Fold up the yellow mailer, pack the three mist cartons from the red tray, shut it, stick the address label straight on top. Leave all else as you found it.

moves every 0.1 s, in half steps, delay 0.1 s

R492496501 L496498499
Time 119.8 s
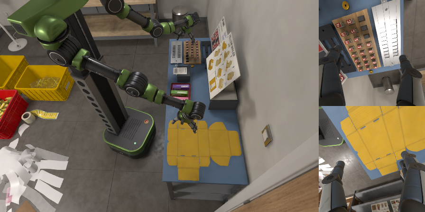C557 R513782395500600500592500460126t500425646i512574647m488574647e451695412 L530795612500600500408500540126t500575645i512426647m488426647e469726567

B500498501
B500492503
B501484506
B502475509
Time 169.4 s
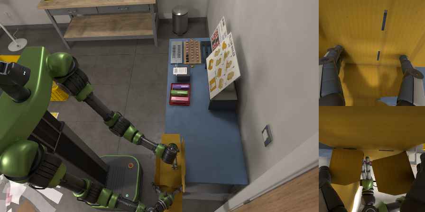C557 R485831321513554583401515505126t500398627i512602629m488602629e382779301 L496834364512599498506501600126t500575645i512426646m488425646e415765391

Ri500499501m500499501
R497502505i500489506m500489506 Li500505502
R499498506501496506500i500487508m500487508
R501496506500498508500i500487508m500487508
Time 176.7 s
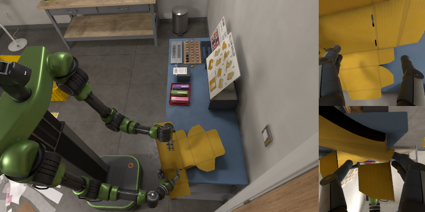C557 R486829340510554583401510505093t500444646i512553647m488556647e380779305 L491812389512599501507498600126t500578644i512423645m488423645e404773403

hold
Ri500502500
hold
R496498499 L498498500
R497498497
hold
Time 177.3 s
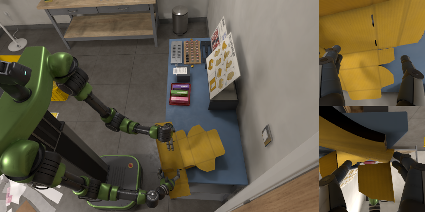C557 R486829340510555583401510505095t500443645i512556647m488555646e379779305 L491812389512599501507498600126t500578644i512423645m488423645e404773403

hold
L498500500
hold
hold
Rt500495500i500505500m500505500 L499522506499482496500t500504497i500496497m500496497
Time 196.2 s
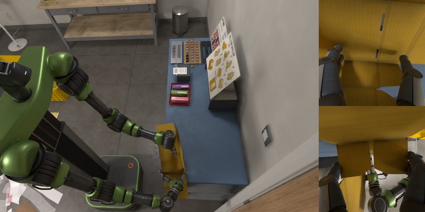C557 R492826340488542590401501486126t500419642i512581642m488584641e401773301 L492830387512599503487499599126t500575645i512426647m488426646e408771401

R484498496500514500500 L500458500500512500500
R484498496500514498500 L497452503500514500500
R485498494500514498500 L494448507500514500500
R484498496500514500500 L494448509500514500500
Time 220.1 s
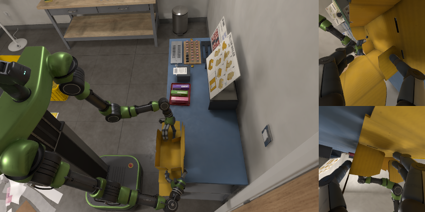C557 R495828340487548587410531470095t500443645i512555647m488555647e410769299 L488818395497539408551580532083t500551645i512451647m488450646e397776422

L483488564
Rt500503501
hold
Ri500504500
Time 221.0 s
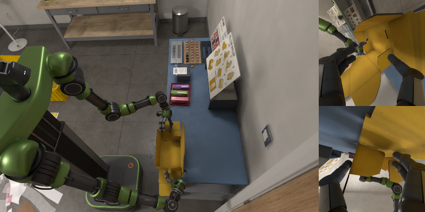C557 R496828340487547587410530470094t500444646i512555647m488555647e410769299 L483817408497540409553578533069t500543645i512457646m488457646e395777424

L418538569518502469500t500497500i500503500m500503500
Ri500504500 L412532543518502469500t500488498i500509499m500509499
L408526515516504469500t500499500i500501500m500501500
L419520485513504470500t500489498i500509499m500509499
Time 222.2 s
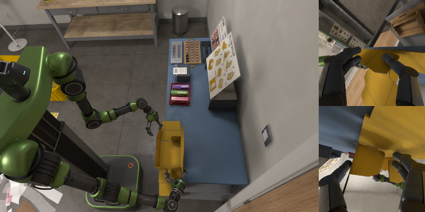C557 R495828340487547587410531470094t500444645i512555646m488555647e411769299 L464827407511555417583541538049t500533645i512467647m488468647e363780413

L551500467515516473500t500501500
L545504457517516473500
L536510451518512477500
Ri500505500 L525514446514508485500
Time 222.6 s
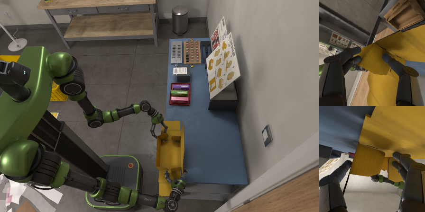C557 R496828340487548587410531469094t500444645i512555647m488555647e411769299 L472827401512560421591525533049t500533645i512467647m488467647e367780415

L517514445508506494500t500502501
L511508447498502508500
L503502451490498524500m500501500
L496496456487492538500
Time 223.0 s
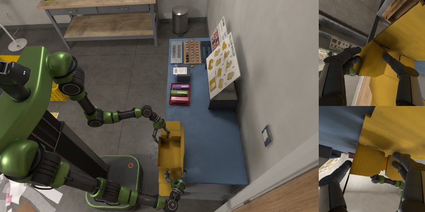C557 R495828340487548587410531469094t500444645i512555647m488555647e411769299 L475829392511563423593522531051t500535646i512467647m488466647e368780416

Ri500505499 L489494458488486549500t500499500m500502500
L486492464492480552500
L485490468496476552500
L484492472498474553500t500498499m500502499
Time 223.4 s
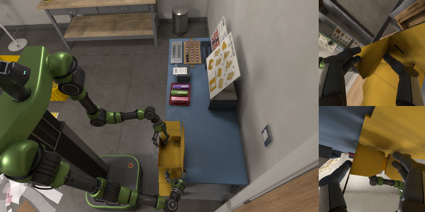C557 R496828340487548587410531470095t500444645i512555646m488555647e411769299 L473828386501559419581547536051t500535646i512467647m488467647e372780417

Ri500505500 L485492476500472551500
L490494483501480537500t500498499
Lm500501500
L501500502501504494500t500498500
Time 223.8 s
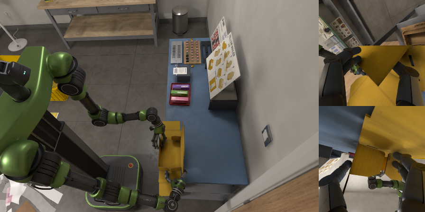C557 R495828340487547587410531470095t500444645i512555646m488555647e410769299 L471827382497559419560566545049t500534645i512467647m488468646e376780417

L506502510500516475500
L511506515499522461500
L512508519498526456500
L513508524501524453500
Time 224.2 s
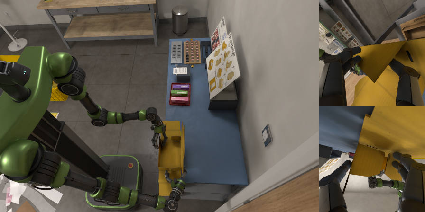C557 R495828340487547587410531470095t500444645i512555646m488555647e410769299 L472827383498559419572557540048t500533645i512467647m488468646e375780417

L511508529503522453500
L512506538506516456500m500501501
L508504543510510459500
Ri500505501 L504500550510502465500t500501500
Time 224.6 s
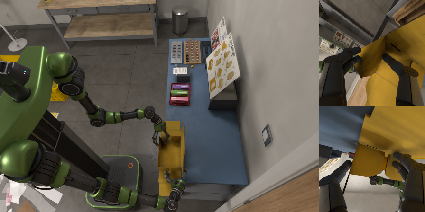C557 R495828340487547587410531470095t500444645i512555646m488555647e410769299 L474829389503560420588535531049t500533645i512467647m488467647e372780416

L502496554510494474500
L493492556502486490500m500502499
L485488556491480504500
Ri500506500 L478486557483478512500
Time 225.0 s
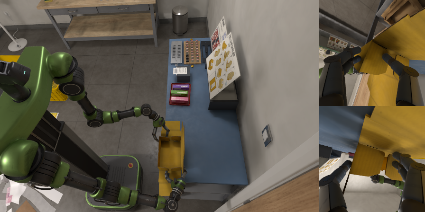C557 R495828340487548587410531470094t500444645i512555647m488555647e411769299 L474828398514563423591522535049t500533645i512467647m488468647e367780416

L477486554480476516500
L482488539487482513500
Lm500499500
Ri500506499
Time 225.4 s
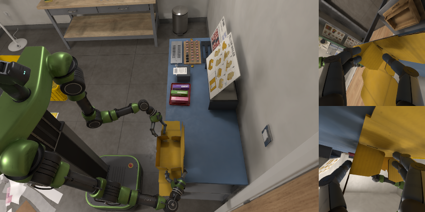C557 R496828340487548587410531469094t500444645i512555647m488555647e411769299 L471826406519556420584533543049t500533645i512467647m488469646e365780414

hold
hold
hold
L495500511484490515500t500493500i500508500m500507500
L492500525468480529500t500497500i500502500m500502500
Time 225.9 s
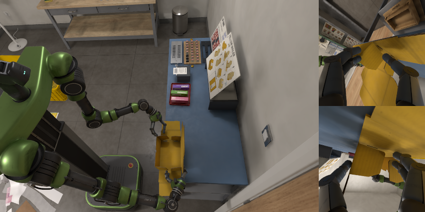C557 R496828340487548587410531470095t500444645i512555647m488555647e411769299 L471826406519556420583534544049t500533645i512467647m488468646e365780414

L490500535455472541500t500488497i500509498m500509498
L489500537452470544500t500495500i500505500m500505500
L490502535452470546500
L490500535452470546500t500499502i500503501m500503501
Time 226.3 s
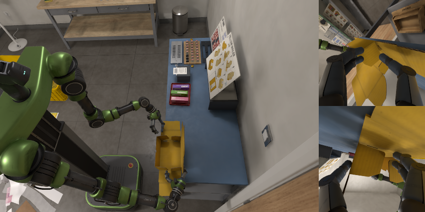C557 R496828340487548587410531470095t500444645i512555646m488555647e411769299 L469825410521542412569558544032t500524644i512475646m488475646e368780415

L488502534452470546500t500491497i500507498m500507498
L488500534452470546500t500499500i500502500m500502500
L488500534452470546500
L488500532452470546500i500498501m500498501
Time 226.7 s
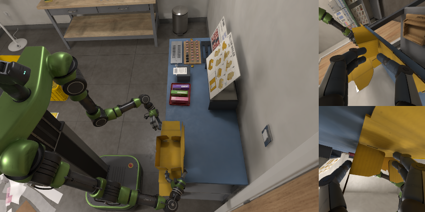C557 R496828340487548587410531470095t500444645i512555646m488555647e411769299 L468825416529523407542584534023t500519644i512480646m488480645e373780417

L488500532452470544500
L486504532454470545500
L488516526462474538500
L491532519471482528500
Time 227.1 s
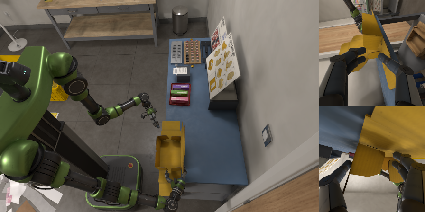C557 R496828340487548587410531470095t500444645i512555646m488555647e411769299 L466825422542506409514598513028t500523645i512478647m488478646e375780419

L495552511482490516500
L501564504
L516558500
L532542497
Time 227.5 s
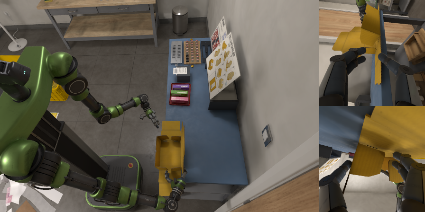C557 R496828340487548587410531470095t500444645i512555646m488555647e411769299 L465832424549499413500600499028t500523645i512478647m488478646e378780422

L542524498
L546512497
L546504499
L544500498
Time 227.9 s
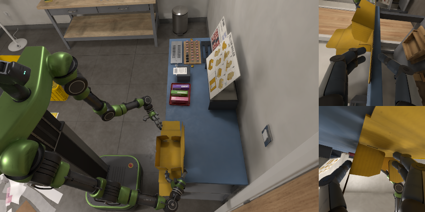C557 R496828340487548587410531470095t500444645i512555646m488555647e411769299 L471838424549499413500600499028t500523645i512478647m488478646e385778427

Ri500505500 L532498497
hold
hold
L506498499
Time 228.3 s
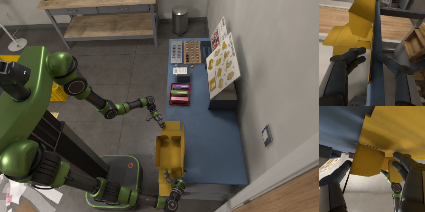C557 R495828340487548587410531470095t500444645i512555646m488555647e411769299 L476838424548500413500600499027t500523645i512478647m488478646e389777429

Lt500501501
hold
Lt500496501i500505500m500504500
Ri500506500
L507498497500498498500t500495500i500505500m500504500
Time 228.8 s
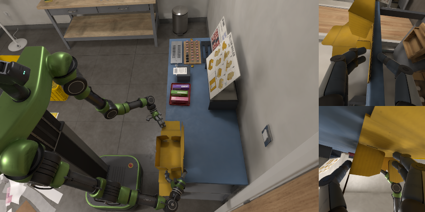C557 R495828340487548587410531469094t500444645i512555647m488555647e411769299 L476838424548500412499600500025t500521646i512480647m488480646e389777429

L507496497t500494500i500505500m500504500
Li500505500m500504500
Lt500494499i500505500m500504500
Lt500493499i500505500m500504500
